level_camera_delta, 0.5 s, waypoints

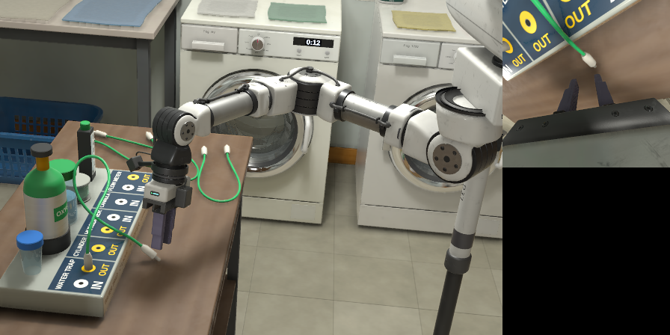R -130 837 1305, -9 97 -22, 34 24 91, 30. Base. Camera 1735, 2 46 89, 100 -5 0

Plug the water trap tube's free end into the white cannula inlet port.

R478522514527472491500
